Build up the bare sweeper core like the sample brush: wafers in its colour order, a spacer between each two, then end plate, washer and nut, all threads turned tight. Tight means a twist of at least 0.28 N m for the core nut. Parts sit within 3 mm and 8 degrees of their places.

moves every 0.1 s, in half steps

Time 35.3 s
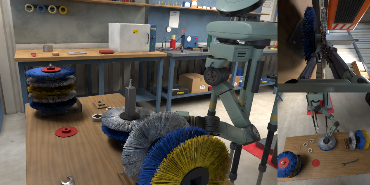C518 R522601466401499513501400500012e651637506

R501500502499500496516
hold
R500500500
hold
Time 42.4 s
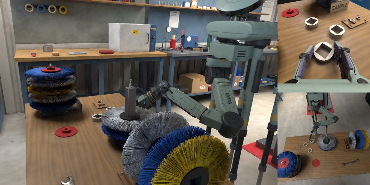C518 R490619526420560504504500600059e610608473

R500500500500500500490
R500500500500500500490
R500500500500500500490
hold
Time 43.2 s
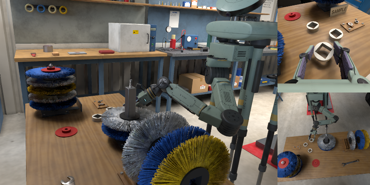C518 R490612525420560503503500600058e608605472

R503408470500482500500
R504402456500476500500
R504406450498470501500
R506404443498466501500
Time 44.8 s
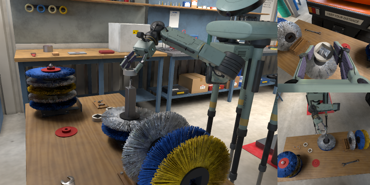C518 R495546477454561435418500558058e596540471

R510476446498468501500
R507506464498478501500
R501528485
R499528496500498500500
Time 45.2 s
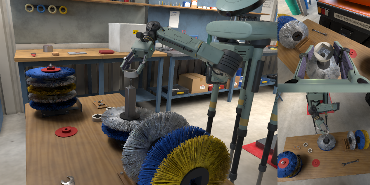C518 R496548470463560429412500547058e595538472

hold
hold
hold
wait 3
R502520499
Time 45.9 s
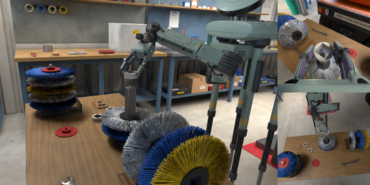C518 R496548470463560430412500547058e595539472

R501542497
R499552498
R499548498
R500546500
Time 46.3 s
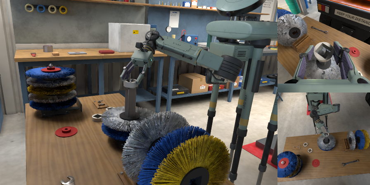C518 R496558470463560429412500547058e596543471

R500550500
R500564500e511506496
R500580500e514500497
R503588501e509516495
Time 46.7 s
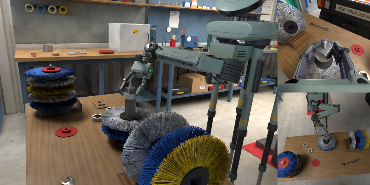C518 R496572470463560429412500547058e597545470

R502594499e501538491
R500582500
R500566500
R501546502
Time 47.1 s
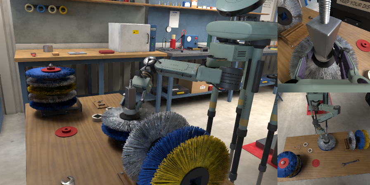C518 R497588470463560429412500547058e597552468

R500530500
R500514500
hold
hold
R500500500500500500515
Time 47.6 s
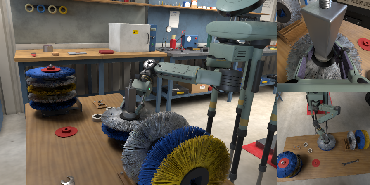C518 R496591470462560430412500547058e597554467

hold
hold
hold
hold
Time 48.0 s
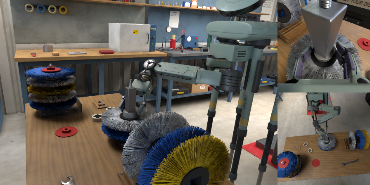C518 R496591470462560429412500547073e597554467

hold
R501498504
R507488515
R515478531
R523470545e496470508
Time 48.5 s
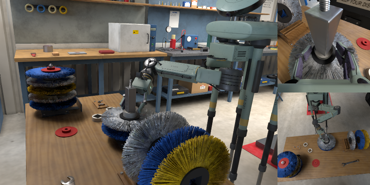C518 R498589473462560430412500547073e597553468

R528468554e498444513
R528470552e496446514
R523476543
R513488525
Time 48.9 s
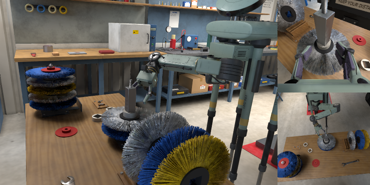C518 R504583483462560429412500547073e597544470

R505496509
hold
hold
R525488492500504500461
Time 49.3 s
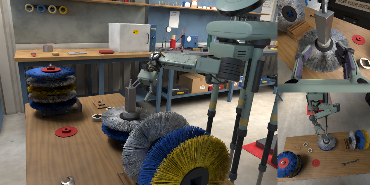C518 R504582484462560430412500547073e597544470

R551476483498508501500
R578464470498512501500
R589460458498514501500
R592462442498516501500
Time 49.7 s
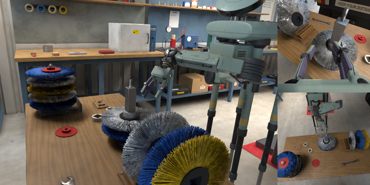C518 R520575477456559432416500555049e618544468

R586466429499516503500
R577474415499518503500
R566478406498518501500
R552486396498516501500
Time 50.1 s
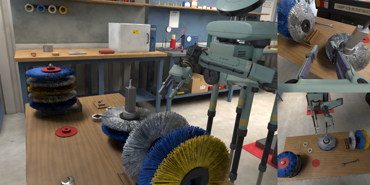C518 R535569460447558438424500565034e650554472

R544492391499514503500
R538498386499514503500
R537500389498516501500
R537500389496516501500
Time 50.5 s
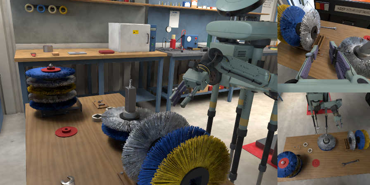C518 R543569436440557444432500573034e663565477

R541500389497514503500
R546500392499514503500
R551498394498514501500
R554498396496516501500
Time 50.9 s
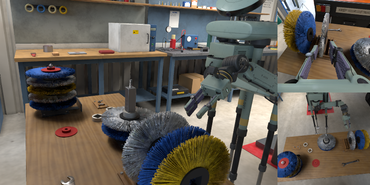C518 R553568414434556450440499580034e667572480

R555500399496516501500
R559500398499514503500
R562500401499514503500
R564500401496514501500
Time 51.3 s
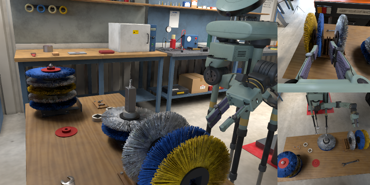C518 R565569393427554458449499586034e665575479

R557504405496514501500
R527516415498510501500
R494528430498506501500
R464536449
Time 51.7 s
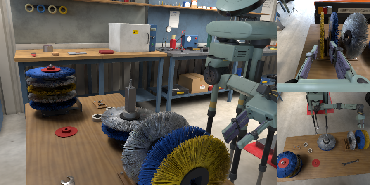C518 R568572376424553463456499590034e655575473

R452538463
R451534474
R458530480
R475516489
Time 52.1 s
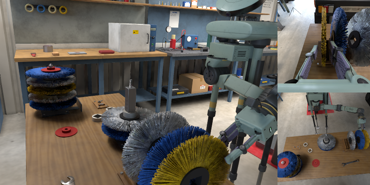C518 R559579371424553462455500589034e647577470

R491506497
hold
hold
R500500500500500500466
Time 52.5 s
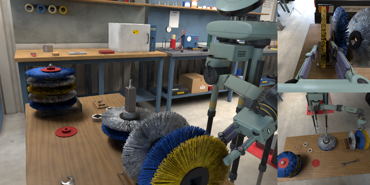C518 R559579371424553462455500589034e646577470

hold
hold
hold
hold
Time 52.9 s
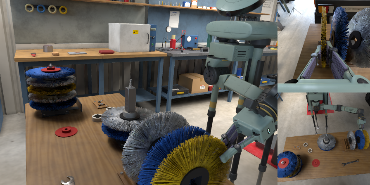C518 R559579371424553462455500589012e646577470

hold
hold
hold
hold
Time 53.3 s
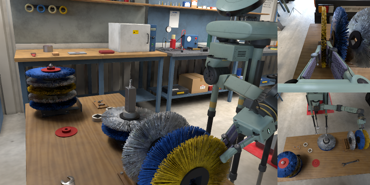C518 R559579371424553462455500589012e646577470

hold
R500494500
R500470500
R500440500
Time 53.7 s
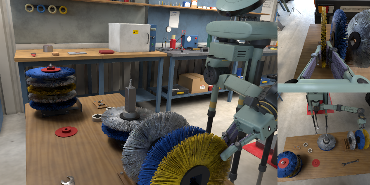C518 R559576371424553462455500589011e645575469

R498406501
R501390502
R506380504497500503500
R518382509496500506500
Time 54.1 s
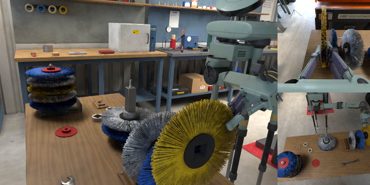C518 R560553372424553462455500589011e642563468

R535390518495500510500
R553402527494500513500
R568410534490500516500
R572410539491500518500
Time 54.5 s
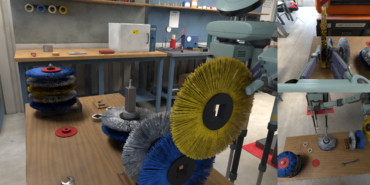C518 R571533378420544459455501589011e649556471

R568414545496500520500
R556418555503500520500
R532434572512502523500
R505450585523504524500
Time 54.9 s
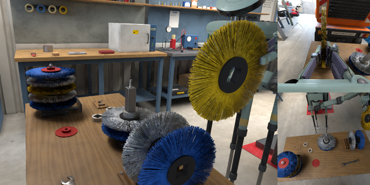C518 R581518390414534462456490589011e660556476

R478474587532506521500
R458494583535506518500
R446510577539506516500
R439518575539506516500
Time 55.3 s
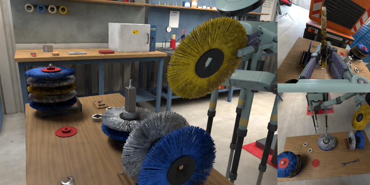C518 R573517407409532473462462584011e664559479

R439520571539506515500
R439520571539506515500
R438520573539506515500
R437518571539506515500
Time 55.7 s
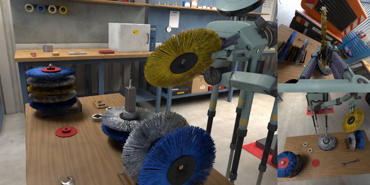C518 R560521422406529485469438572011e665563479

R437520571539506515500
R437520571539506515500
R441518570539506515500
R440518573539506516500
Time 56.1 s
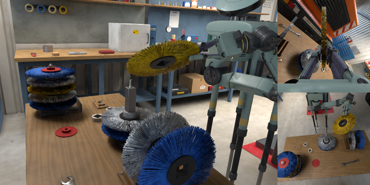C518 R548525437403523495478418552011e665568478

R441518570537506515500
R440522573539506515500
R439528571539506515500
R439536571537506517500
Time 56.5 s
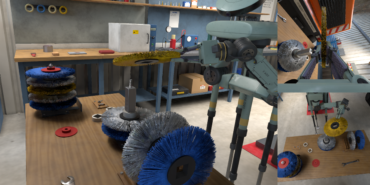C518 R535530451401513504489405528011e664574478

R441546570537506515500
R442556568536504513500
R453570556529504511500
R464582544525504511500
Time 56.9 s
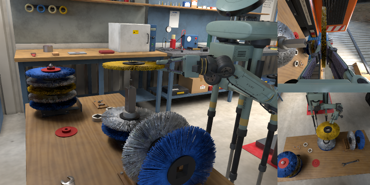C518 R524543464400502509498400505011e663582478

R479574526
R489556512505502503500
R497530505
hold
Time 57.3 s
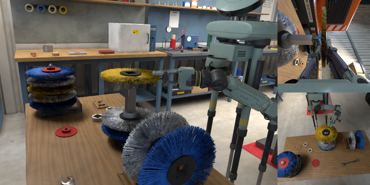C518 R522553467400500510500400501011e663591480

hold
R502498499501500502500
hold
hold
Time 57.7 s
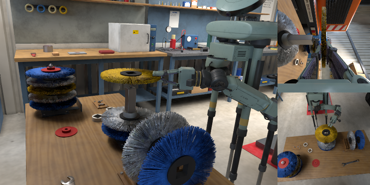C518 R522553467400500510500400501011e663591481

hold
R499520498
R499544498501498502500
R500554500
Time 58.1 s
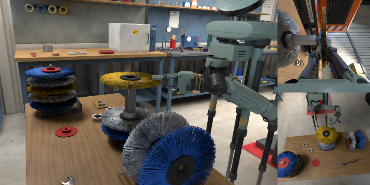C518 R522559467400500509500400500011e663594482

R501550502
R501550502
R500560500
R499576498
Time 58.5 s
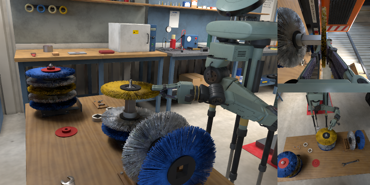C518 R522570467400500509500400500011e664603485

R500592500
R500590500
R500574500
R500554500
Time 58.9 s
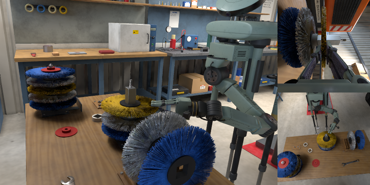C518 R522587467400500509500400500011e663616493

R500536500
R500516500
hold
hold
